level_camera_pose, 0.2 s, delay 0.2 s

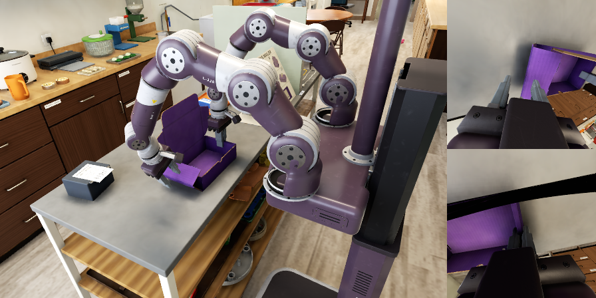R -36 616 1023, 2 100 2, 53 -2 85, 8. L -197 587 771, 22 91 35, 48 -41 77, 45. Base. Camera 673, -2 53 85, 100 5 0
R491654506502600502553498585008 L451647443522591535548459577045 B500500500

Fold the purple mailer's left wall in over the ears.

R491654506502600502553498585000 L453654446526588540547453575045
